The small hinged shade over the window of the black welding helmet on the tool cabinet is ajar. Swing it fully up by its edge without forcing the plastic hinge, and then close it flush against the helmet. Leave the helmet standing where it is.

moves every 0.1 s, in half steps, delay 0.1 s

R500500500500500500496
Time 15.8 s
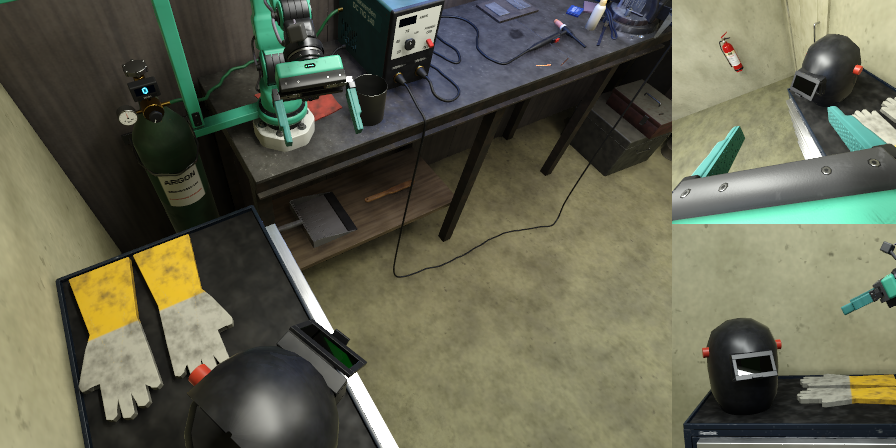C554 R499625385525545414404501472110

R499510492500502494500
R499528477499508489489
R498550460499514477500
R498570445499518467493
R499578438498522460500
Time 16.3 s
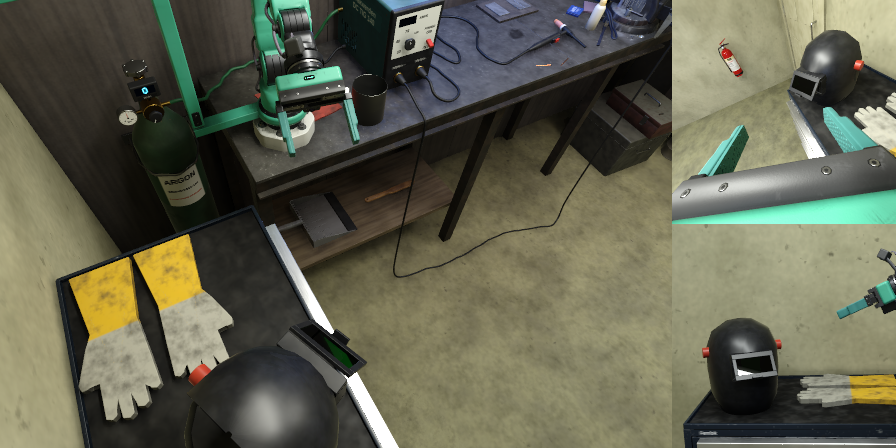C554 R499630381524543413403508477092

R499582435497522458493
R499582435496522456500
R499578435497520455493
R497574436497520455500
R498570439497518455493
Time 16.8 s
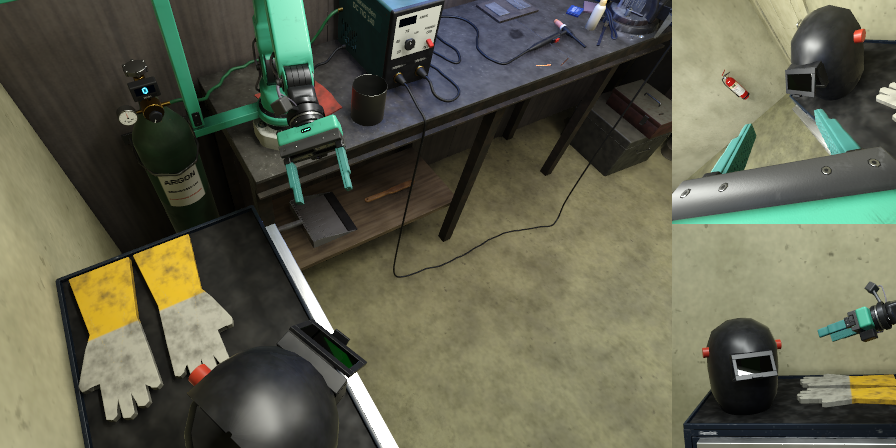C554 R499646368523534409407536490078

R498566442497518455500
R499562443496516454494
R499558446496516454500
R500556449496514454493
R500550452496512454500
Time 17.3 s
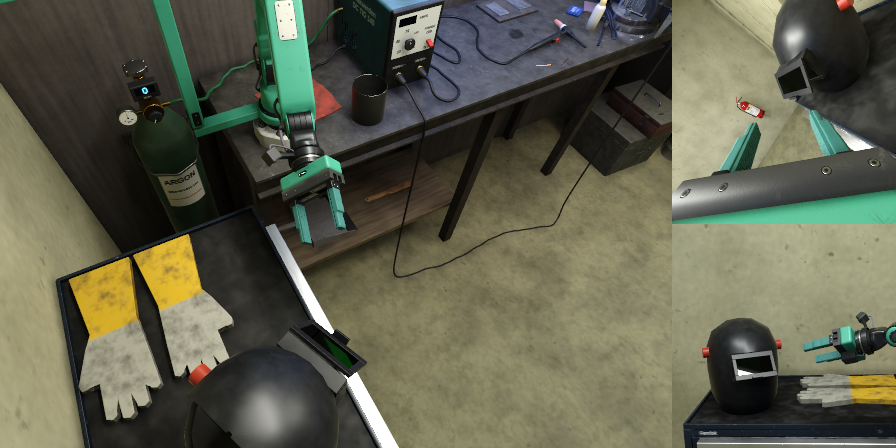C554 R499659356521525406423563499058

R501546453497512452493
R501542456497510452500
R502538459495510451493
R502534462495508451500
R501528463495508451500
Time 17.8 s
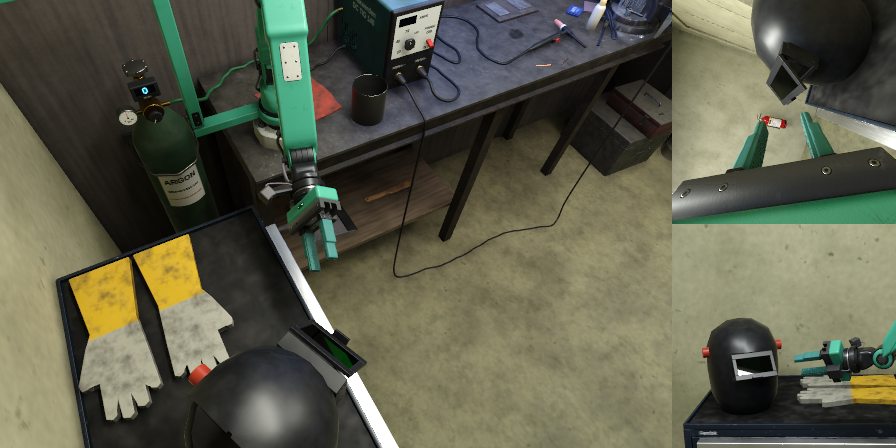C554 R499667347521516403448585503044

R501524466495506451500
R501518469495506451500
R504514471494504452500
R504510474496504454500
R503508479496502456500
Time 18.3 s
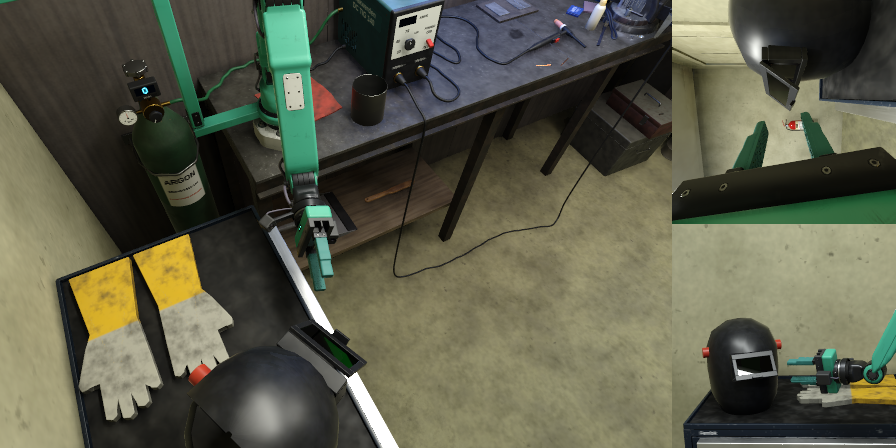C554 R500672341520506402479598502044

R503504484498502463500
R502500489498500475500
R502500494499500486500
hold
hold
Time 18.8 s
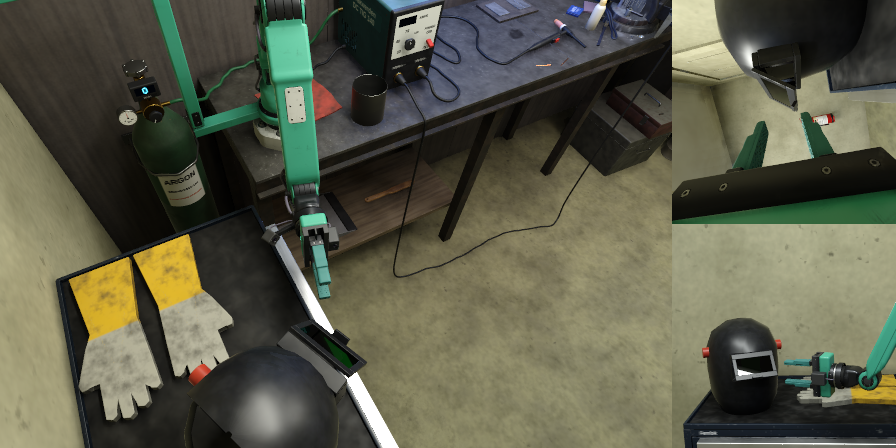C554 R500672338520500402499600500044

R500500500
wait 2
R505504473
R515512431
R523514395
R526514379
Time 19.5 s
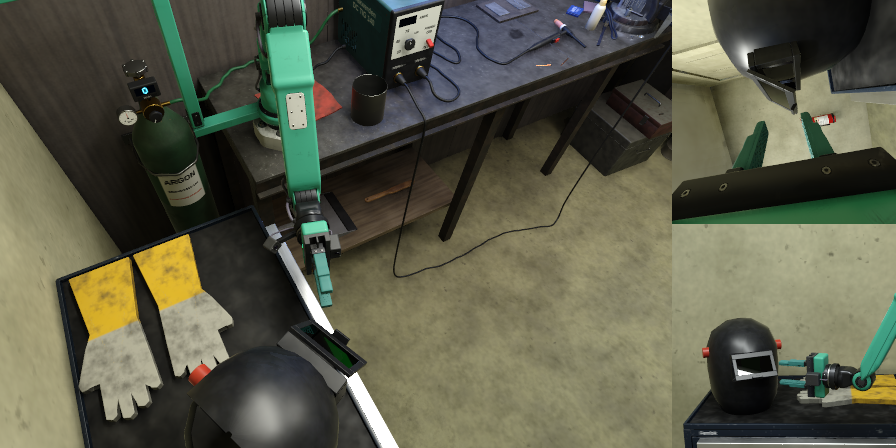C554 R501673332520500402500600500044

R520506395
R510500429
R508486470
R516472503500498500500
R526454525500496500500
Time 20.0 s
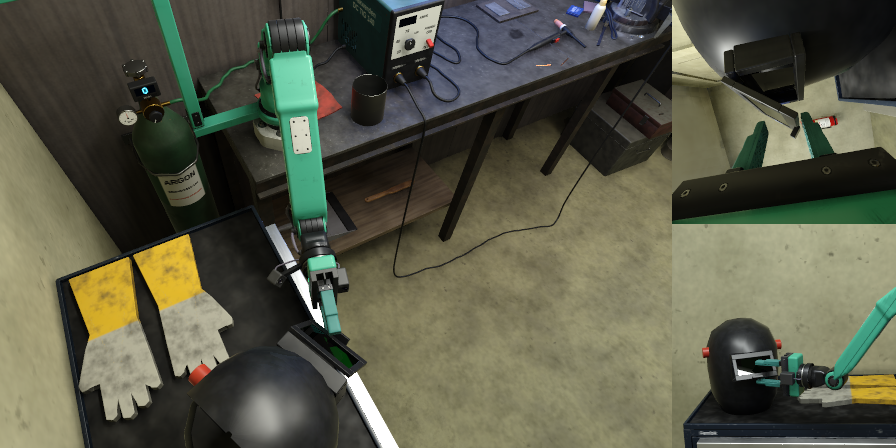C554 R505673316520500402500600500044

R529440534500494500500
R526430531
R520424523500496500500
R514426515
R508432507
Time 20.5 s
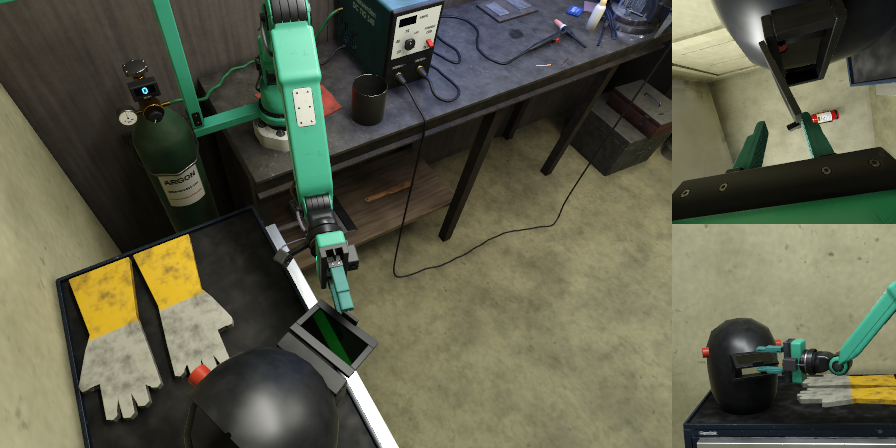C554 R509661322523500403500600500044

R502446501
R498460499
R498476499
R498488499
hold
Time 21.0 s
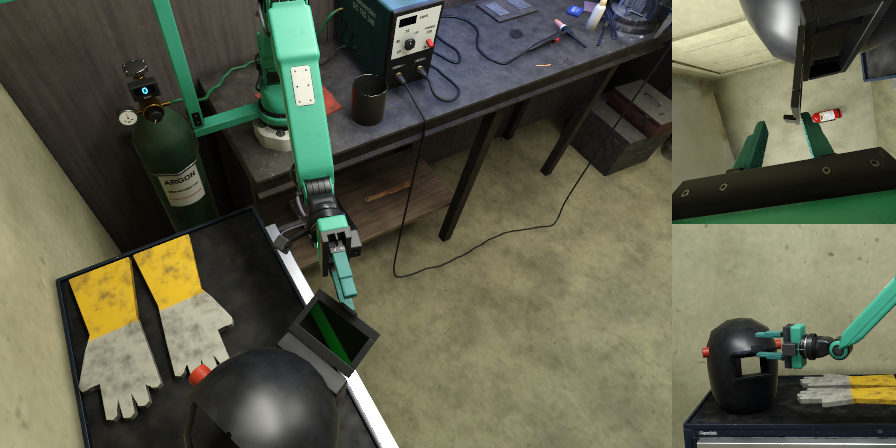C554 R510652322524500403500600500044

hold
R500498500
hold
hold
R497512497
R492532491500502500500
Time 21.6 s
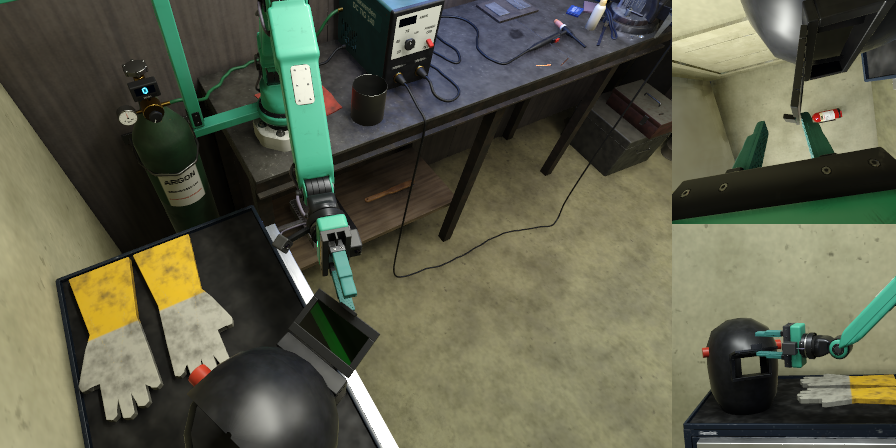C554 R510652322524500403500600500044

R495550493
R503560503500500500500
R511566512498498499500
R511576515
R506584508
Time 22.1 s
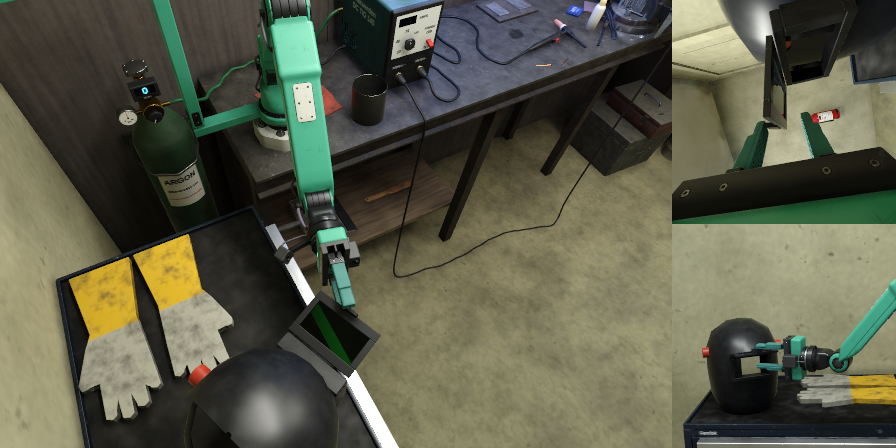C554 R510662322524500403500600500044

R497586497
R488586484502502501500
R475582470502506501500
R466572460500506500500
R462562453500508500500
